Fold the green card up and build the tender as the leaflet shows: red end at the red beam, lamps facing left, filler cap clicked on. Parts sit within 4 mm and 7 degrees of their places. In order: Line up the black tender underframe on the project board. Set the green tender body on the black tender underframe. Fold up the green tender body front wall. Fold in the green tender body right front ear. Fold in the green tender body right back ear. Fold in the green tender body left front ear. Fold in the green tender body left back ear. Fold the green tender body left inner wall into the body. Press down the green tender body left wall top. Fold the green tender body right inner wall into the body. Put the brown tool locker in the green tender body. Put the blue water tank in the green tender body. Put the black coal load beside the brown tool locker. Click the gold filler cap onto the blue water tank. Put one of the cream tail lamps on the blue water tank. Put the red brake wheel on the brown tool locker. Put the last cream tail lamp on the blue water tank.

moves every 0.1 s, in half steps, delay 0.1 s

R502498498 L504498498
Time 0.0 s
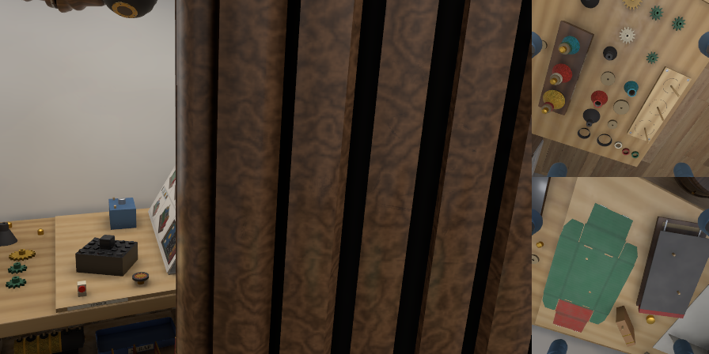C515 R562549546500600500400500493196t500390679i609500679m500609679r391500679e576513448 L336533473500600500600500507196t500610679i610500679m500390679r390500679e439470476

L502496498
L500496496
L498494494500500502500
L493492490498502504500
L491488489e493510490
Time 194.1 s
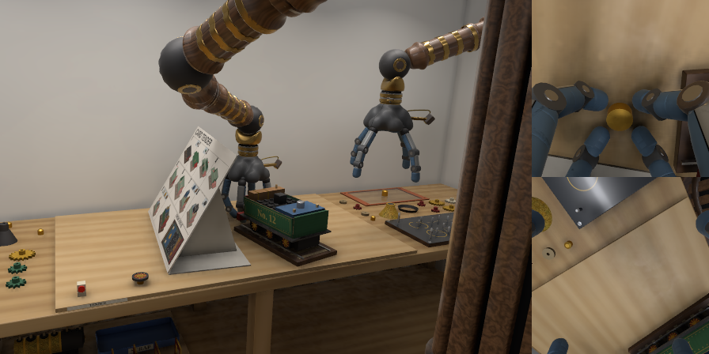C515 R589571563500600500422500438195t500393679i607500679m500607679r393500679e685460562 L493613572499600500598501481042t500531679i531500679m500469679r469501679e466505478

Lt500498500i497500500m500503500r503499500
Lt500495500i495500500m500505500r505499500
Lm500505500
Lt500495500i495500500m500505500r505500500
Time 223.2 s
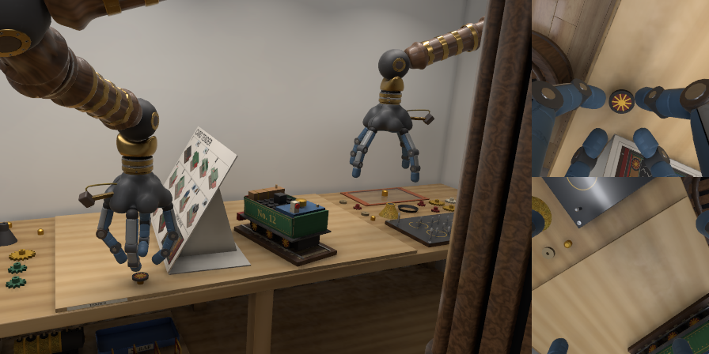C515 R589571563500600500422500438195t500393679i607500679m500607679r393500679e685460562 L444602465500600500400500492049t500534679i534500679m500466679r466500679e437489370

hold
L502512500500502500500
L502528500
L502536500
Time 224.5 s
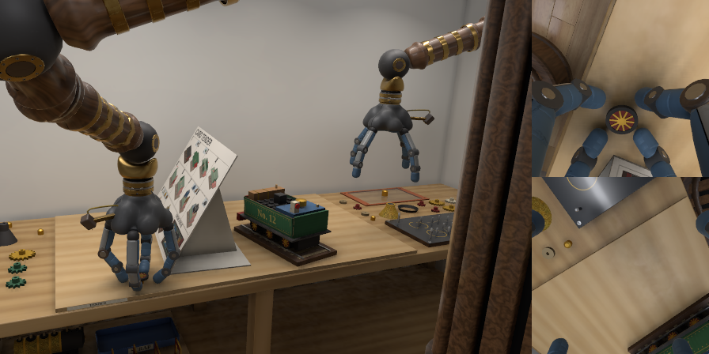C515 R589571563500600500422500438195t500393679i607500679m500607679r393500679e685460562 L444613466500600500400500493046t500532679i533500679m500467679r467500679e438496372

Lt500494500i494500500m500506500r506500500
Lt500494500i494500500m500506500r506500500
Lt500494500i494500500m500506500r506500500
Li494500499m500507499r506500499
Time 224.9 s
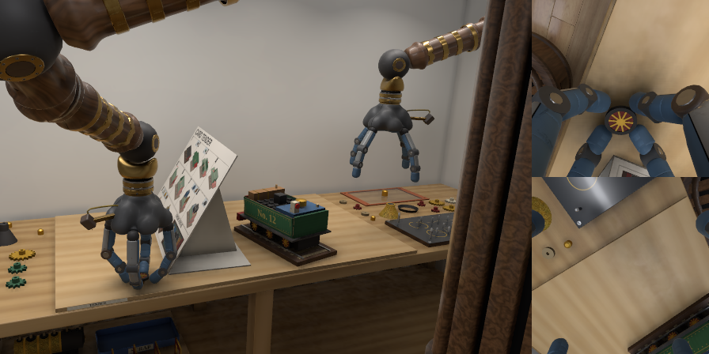C515 R589571563500600500422500438195t500393679i607500679m500607679r393500679e685460562 L444613466500600500400500493031t500525680i525500680m500474680r474500680e438496372

Lt500497498i496500498m500505497r504500498
Lt500493496i491500495m500510494r509500495
Lt500489494i486500492m500515492r515500492
Lt500488494i484500492m500517492r516500492
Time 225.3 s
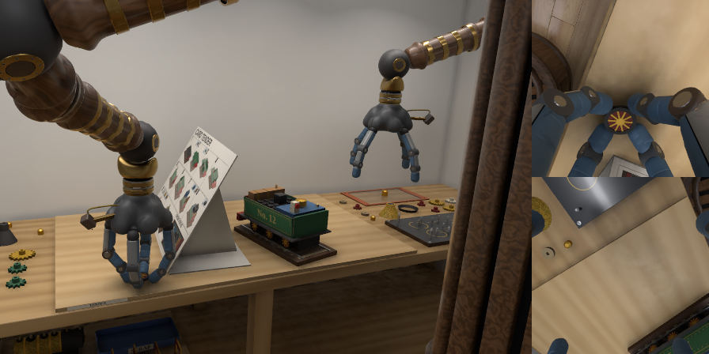C515 R589571563500600500422500438195t500393679i607500679m500607679r393500679e685460562 L444613466500600500400500493029t500524679i524500679m500475679r475500679e438496372

hold
Li485500493r516499492
hold
hold
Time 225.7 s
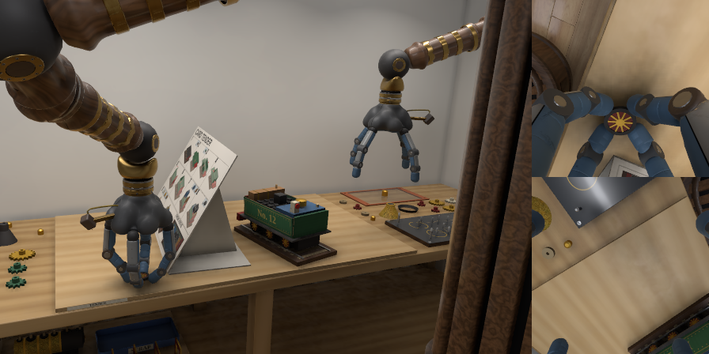C515 R589571563500600500422500438195t500393679i607500679m500607679r393500679e685460562 L444613466500600500400500493029t500523679i524500679m499475679r475500679e438496372

L502476500
L504452504500496500500
L515434515500486500500
L526424526500476500500
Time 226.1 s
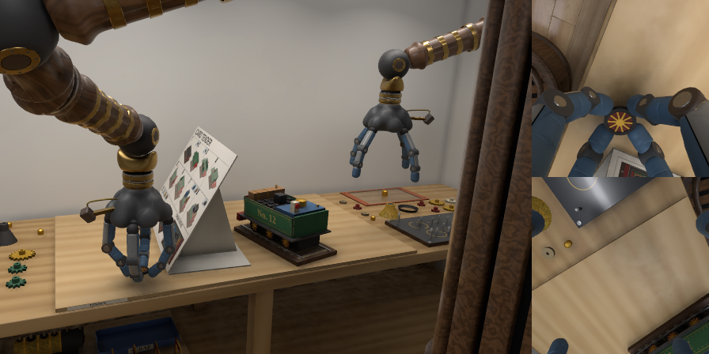C515 R589571563500600500422500438195t500393679i607500679m500607679r393500679e685460562 L445606466500600500401500490029t500523679i524500679m499475679r476500679e437492371

L530420534500468500500
L533420536498464500500
L535420538498464500500
L535420538500466498500
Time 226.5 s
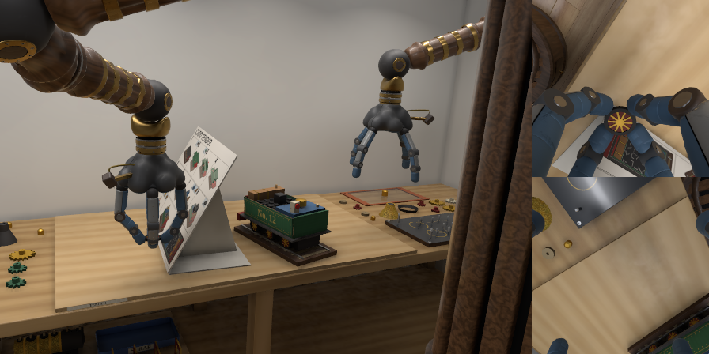C515 R589571563500600500422500438195t500393679i607500679m500607679r393500679e685460562 L452587475500600500407499463029t500523679i524500679m499475679r476500679e436490375

L535420538500466498500
L535420538500464500500
L535420538500464500500
L535420538500464500500e484484551
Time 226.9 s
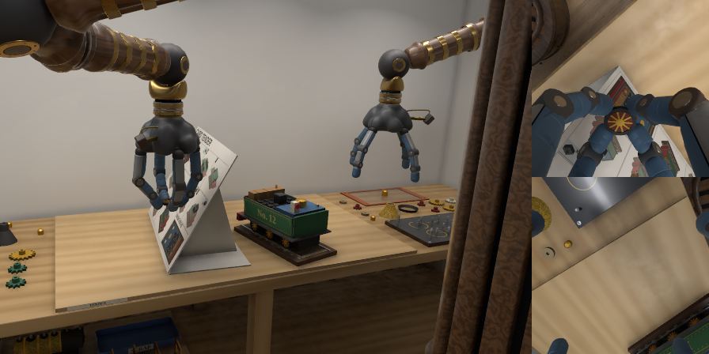C515 R589571563500600500422501438195t500393679i607500679m500607679r393500679e685460562 L458571482500600500418500442029t500523679i524500679m499475679r476500679e433489382

L535420540500464500500
L535418540500466498500
L535420538500466498500
L535422538500464500500
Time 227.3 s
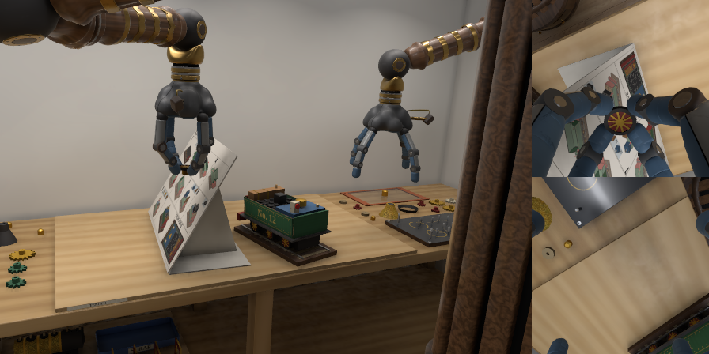C515 R589571563500600500422500438195t500393679i607500679m500607679r393500679e685460562 L465554491500600500437500423029t500523679i524500679m499475679r476500679e430485393

L537428541500464500500e489476571
L539436545500464500500e492476579
L544450551500466498500e496484583
L550462557500466498500
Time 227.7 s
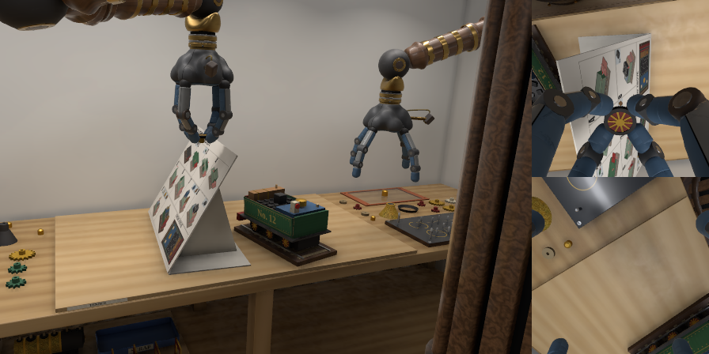C515 R589571563500600500422500438195t500393679i607500679m500607679r393500679e685460562 L474538502500600500463500407029t500523679i524500679m499475679r476500679e428480409

L554480560500464500500
L557500564500464500500
L557518564502466500500
L555530562502466500500i486501493e522522583
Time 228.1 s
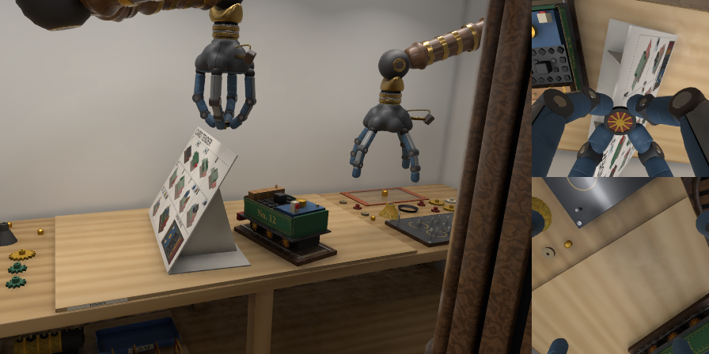C515 R589571563500600500422500438195t500393679i607500679m500607679r393500679e685460562 L486537516500600500490500401028t500523679i524500679m499475679r476500679e431482428

L552540558502464500500e526524578
L550546557502464500500
L550552553502466500500
L548554553502466500500
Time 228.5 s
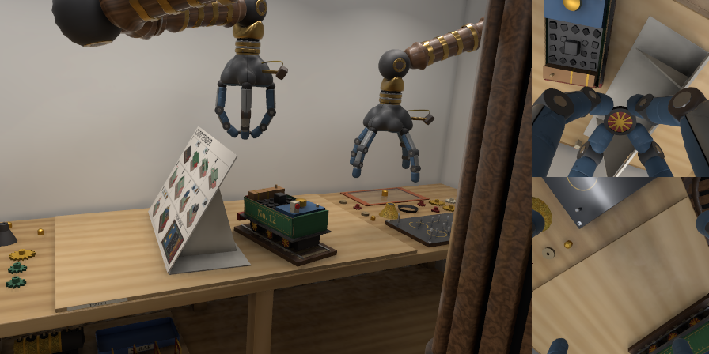C515 R589571563500600500422500438195t500393679i607500679m500607679r393500679e685460562 L496546527500600500514500401028t500523679i524500679m500475679r476500679e437488444

L546556553502466500500
L546556553502466500500e540536559
L548558553502464500500e542534557
L546556553502464500500
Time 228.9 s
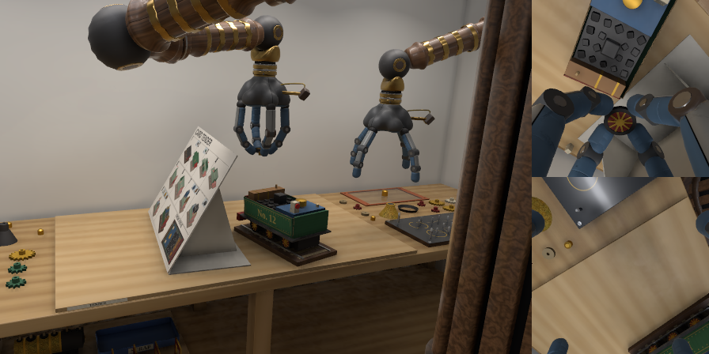C515 R589571563500600500422500438195t500393679i607500679m500607679r393500679e685460562 L506559540500600499539499408028t500523679i524500679m500475679r476500679e446497457

L544556549502468500500
L537554541502474500500
L522548525504484500500
L509542507504494500500
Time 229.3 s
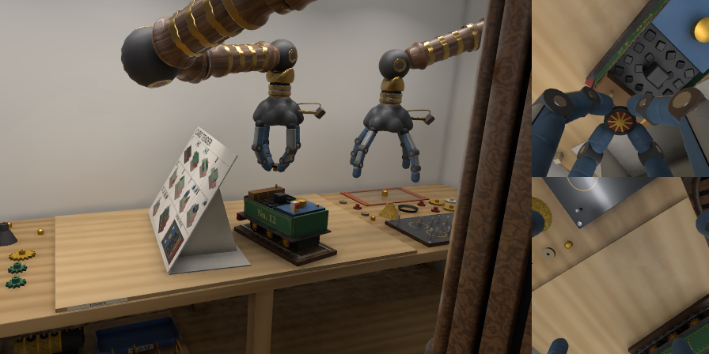C515 R589571563500600500422500438195t500393679i607500679m500607679r393500679e685460562 L515571550500600499559499419028t500523679i524500679m500475679r476500679e455504465

L500524498502498500500
hold
L498498498
hold
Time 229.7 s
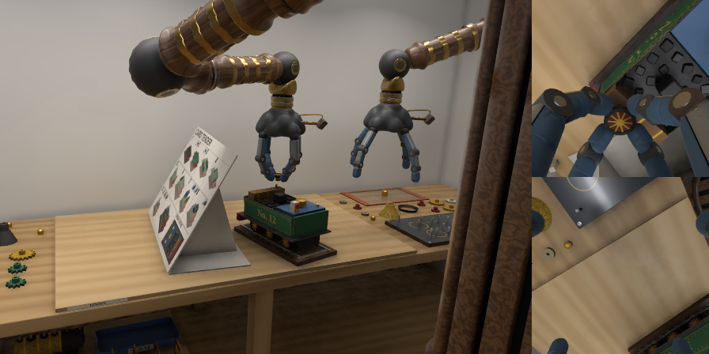C515 R589571563500600500422500438195t500393679i607500679m500607679r393500679e685460562 L516576551500600500561500420028t500523679i524500679m500475679r476500679e456506465

hold
hold
L498498496e498492504
hold
hold
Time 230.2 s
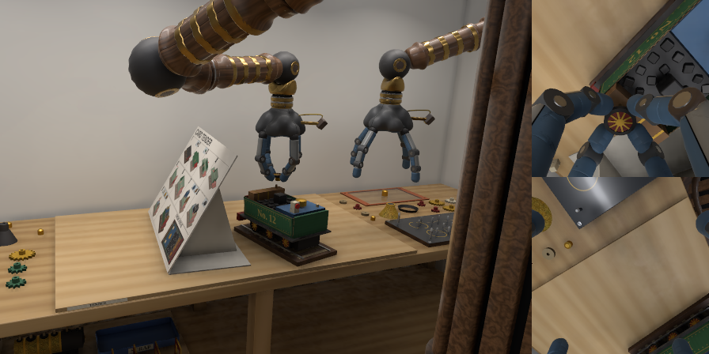C515 R589571563500600500422500438195t500393679i607500679m500607679r393500679e685460562 L515576551500600500560500420028t500523679i524500679m500475679r476500679e455505465

L500500496
hold
hold
L500506498500500502500
L498514498
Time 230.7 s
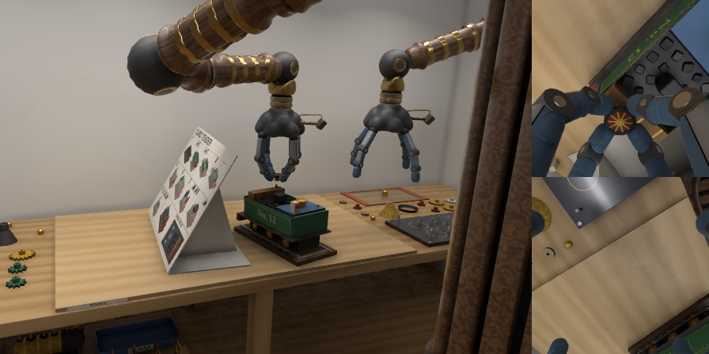C515 R589571563500600500422500438195t500393679i607500679m500607679r393500679e685460562 L515576551500600500560500420028t500523679i524500679m500475679r476500679e455505465

L500516498
L500516498
L500516498
L500514498
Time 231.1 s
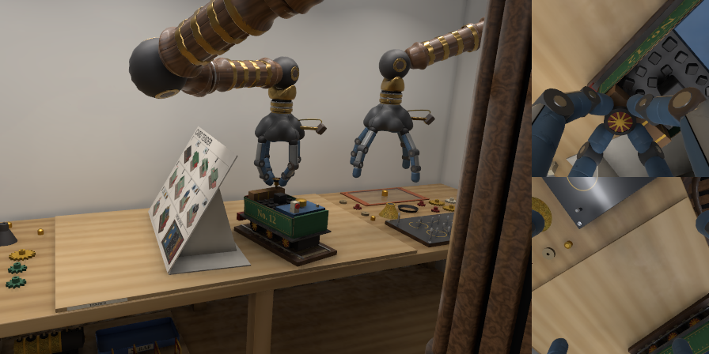C515 R589571563500600500422500438195t500393679i607500679m500607679r393500679e685460562 L515580551500600500560500420028t500523679i524500679m500475679r476500679e456507464

L500508498
hold
hold
Lt500495497i493500496m500509496r508499496
Lt500501500i499500500m500501500r501500500
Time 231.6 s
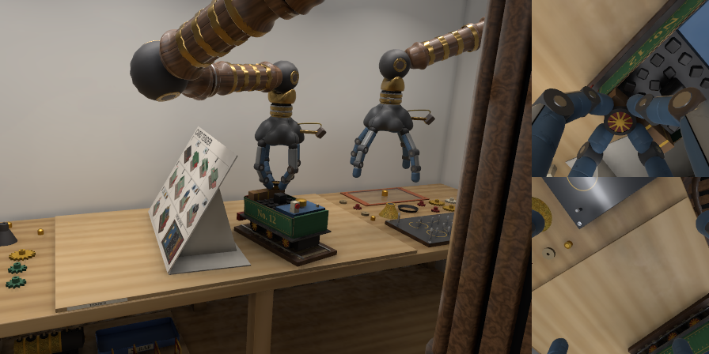C515 R589571563500600500422500438195t500393679i607500679m500607679r393500679e685460562 L515581551500600500560500420031t500525679i525500679m500474680r474500680e456508464

Li501500500m500499500r499500500
Lt500501500i501500500m500498500r498500500
Lt500502500i502500500m500498500r498500500
Lt500503500i503500500m500497500r497500500
Lt500508500i508500500m500493500r493500500
Li506500499m500494499r495500499
Lt500504500
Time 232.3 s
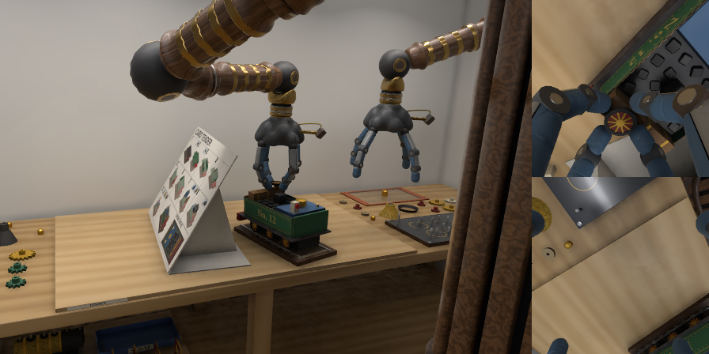C515 R589571563500600500422500438195t500393679i607500679m500607679r393500679e685460562 L515582551500600500560500420042t500531679i530500679m500469680r470500679e456508464

Li502500500m500499500
hold
hold
L500476498500498502500
L494456500t500496499i498500500m500504499r502500500
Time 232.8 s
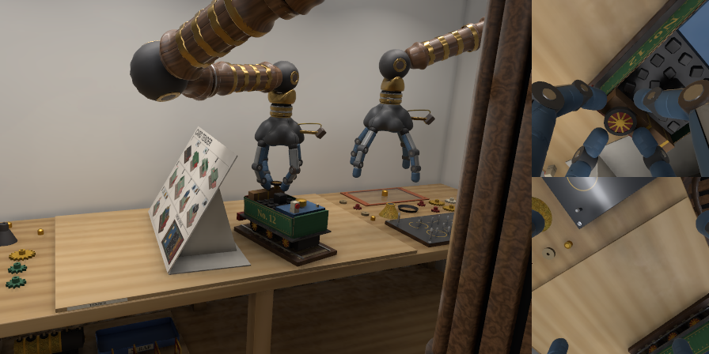C515 R589571563500600500422500438195t500393679i607500679m500607679r393500679e685460562 L515581551499600500561500420046t500533679i533500679m500467679r468500678e456507464

L475448516502494502500t500494499i495500500m500506499r504500500e491470511
L454450529504488504500t500495500e489464513
L437456545504484504500t500499500i499500500m500501500r501500500e493466517
L426464555506482506500t500497499i494500498m500506498r505500498e497472518
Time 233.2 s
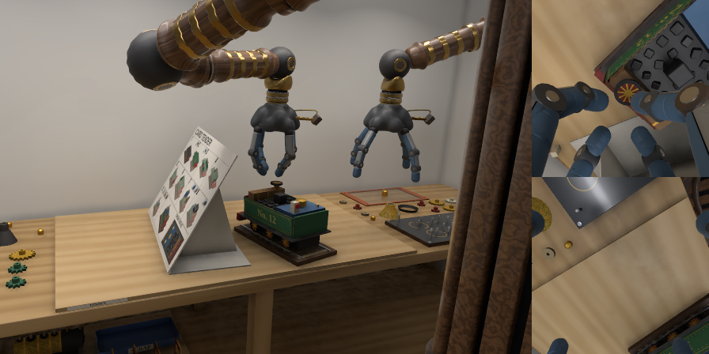C515 R589571563500600500422500438195t500393679i607500679m500607679r393500679e685460562 L508570556497600502566503425036t500528679i529500679m500472678r471500678e454500466

L428480565506480506500t500499500i499500500m500501500r501500500e506476524
L435496573508480505500t500498499i497500499m500502499r502500499e516482533
L445520572509480507500t500496499i494500498m500505498r505500498e527496536
L453542572509480507500t500501501i501500501m500498501r500500501e535506540
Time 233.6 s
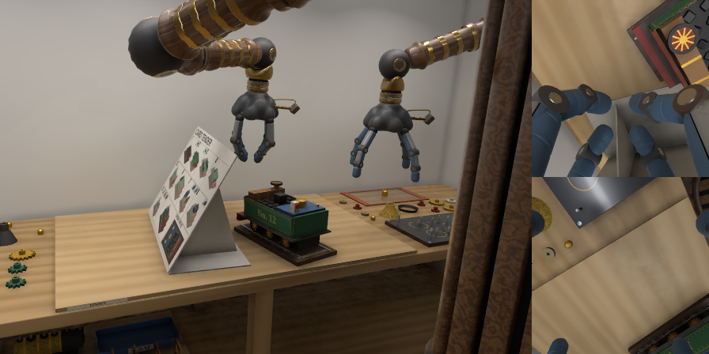C515 R589571563500600500422500438195t500393679i607500679m500607679r393500679e685460562 L491569573492600506577510437030t500525678i525500678m500475677r474500677e456497472

L459558569511480507500t500502501e541516539
L463566567511480507500e547520541
L465572565510480505500e553520542
L465572565510480505500e561518546
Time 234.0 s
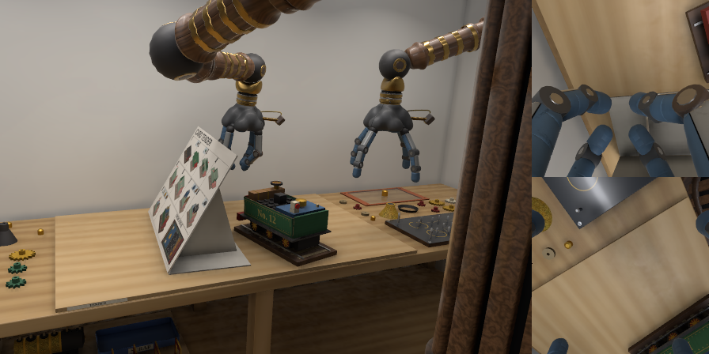C515 R589571563500600500422500438195t500393679i607500679m500607679r393500679e685460562 L483581587488599509585515449034t500527679i527500679m500473679r473500679e466500481

L465572565513482507500e568516551
L466570559511482507500
L463556543510486505500
L460542525508490505500
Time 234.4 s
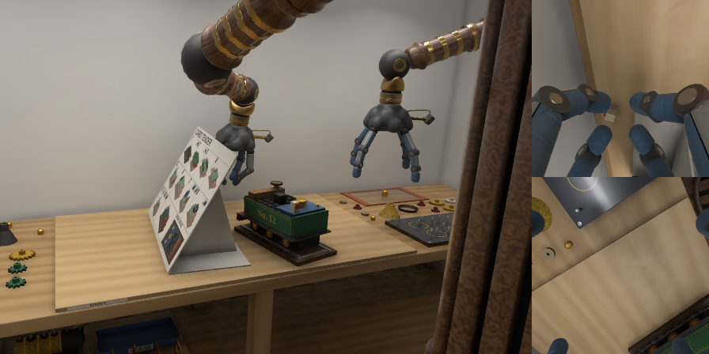C515 R589571563500600500422500438195t500393679i607500679m500607679r393500679e685459562 L474597603483598513591521463035t500527679i527500679m500473679r473500679e480502491

L454528503506494504500
L453516485
L452510477
L460508477502500502500
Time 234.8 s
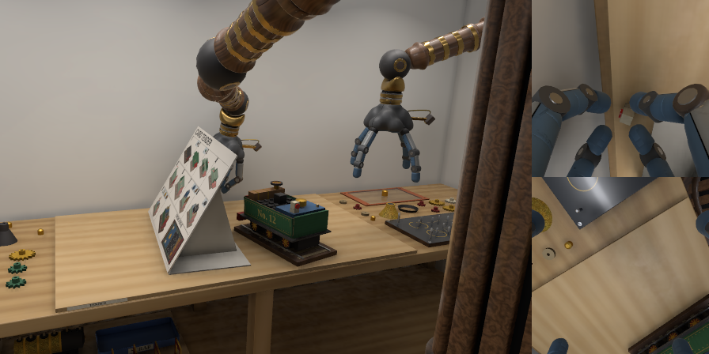C515 R589571563500600500422500438195t500393679i607500679m500607679r393500679e685459562 L464602602481597515591523467035t500527679i527500679m500473679r473500679e480504490

L477504486
hold
L502496496
L502496496
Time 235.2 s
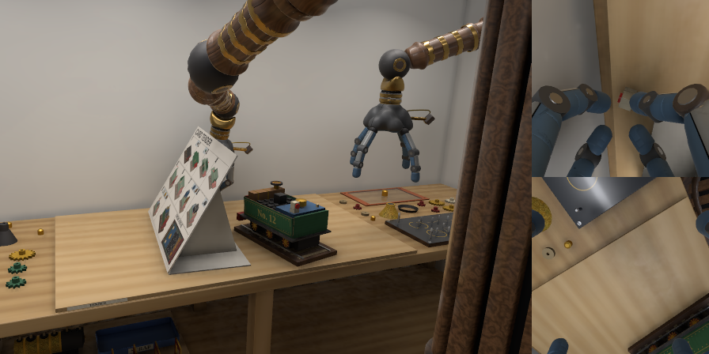C515 R589571563500600500422500438195t500393679i607500679m500607679r393500679e686460562 L461603601480597515591524467035t500527679i527500679m500473679r473500679e478505489

L500500496
L500510496
L500520494
L500528494500500498500
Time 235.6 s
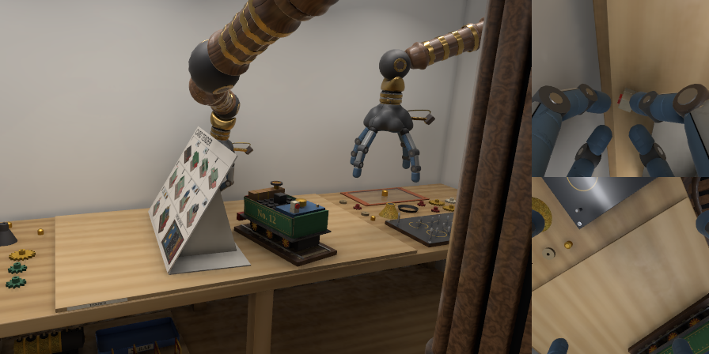C515 R589571563500600500422500438195t500393679i607500679m500607679r393500679e685460562 L461605601480597515591524467035t500527679i527500679m500473679r473500679e480506489

L500528496
L502524496
L502518494
hold
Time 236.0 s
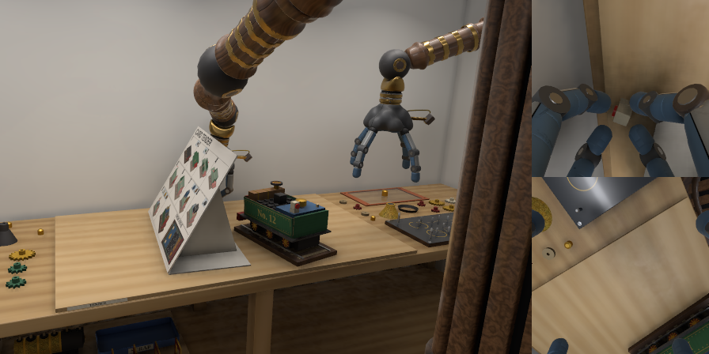C515 R589571563500600500422500438195t500393679i607500679m500607679r393500679e685459562 L461611600481597515592523467035t500527679i527500679m500473679r473500679e484508491

hold
hold
L500498496t500498500i497500500m500503500r502500500
Lt500495500i495500500m500505500r505500500
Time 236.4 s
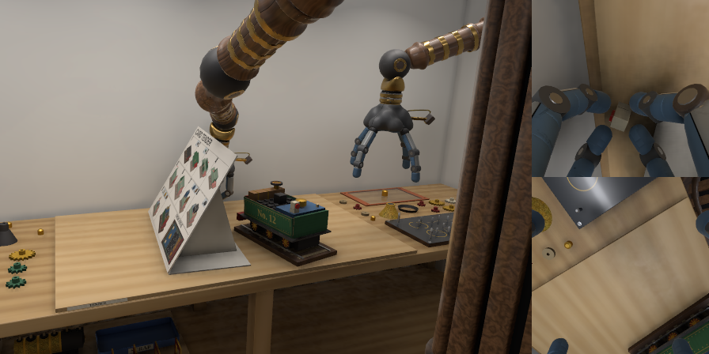C515 R589571563500600500422500438195t500393679i607500679m500607679r393500679e685459562 L461612600481597515592523467034t500527679i527500679m500473679r473500679e484508491

Li494500500
Lt500495500i494500500m500505500r505500500
Lt500495500i494500500m500505500r505500500
Lt500495500i494500499m500505500r505500500
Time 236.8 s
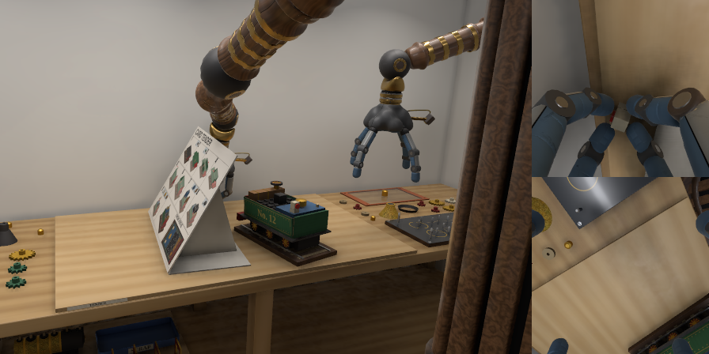C515 R589571563500600500422500438195t500393679i607500679m500607679r393500679e685460562 L461612601481597515592523467024t500521679i521500679m500478679r478500679e485508491

Lt500495500i494500499m500505500r505500500
Lt500497500i499500499m500503500r500500499
Lt500498498i494500497m500505497r506500497
Lt500495496i489500494m500510494r511500494
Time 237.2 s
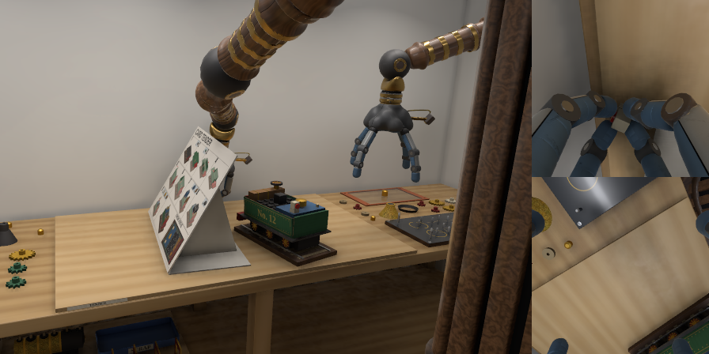C515 R589571563500600500422500438195t500393679i607500679m500607679r393500679e685460562 L461612601481597515592523467017t500517679i519500680m500481680r480500680e485508491

Lt500493496i487499493m500512493r513500493
Lt500495497i490499495m500508496r510500495
Lt500497498i493498496m500505497r508500496
Lr507501496
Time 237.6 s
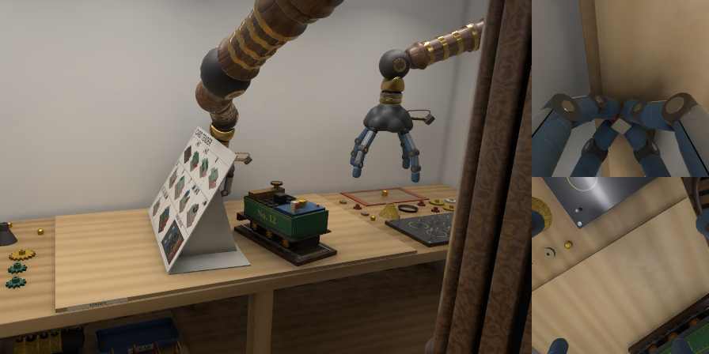C515 R589571563500600500422500438195t500393679i607500679m500607679r393500679e685460562 L461612601481597515592523467013t500516678i517501678m500484678r482500678e485508491

hold
hold
hold
L502496494
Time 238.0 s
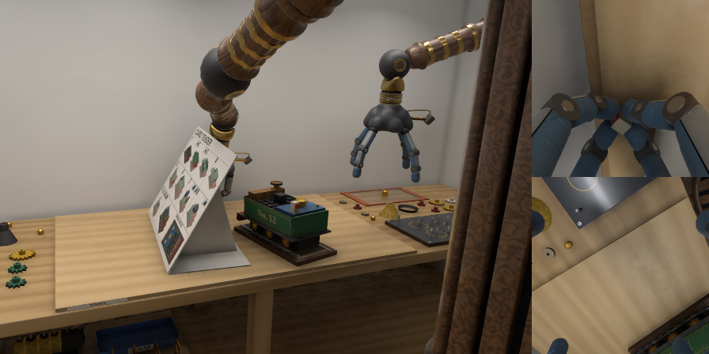C515 R589571563500600500422500438195t500393679i607500679m500607679r393500679e685459562 L461612601481597515592523467013t500516677i517501678m500484678r482500678e485508491

hold
L502496494m499505498
hold
hold
